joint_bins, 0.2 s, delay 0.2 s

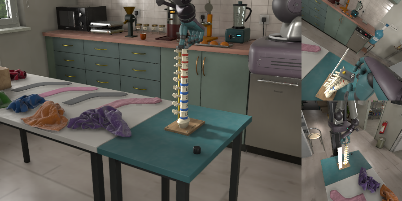R joints -18 25 -14 121 133 -46 -40, 433 -82 335, 13 -1 -99, -10 -99 0, 21, tips 16 22 107, 17 72 108, 6 43 74, -10 41 63, -22 39 59. Torso joints 792. Base. Camera -64 1127 561, 45 -83 -32, -88 -47 -1

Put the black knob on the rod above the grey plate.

115 141 126 144 102 150 157 57 128 128 128 128 128 128 128 128 128 128 128 128 128 128 128 128 128 128 128
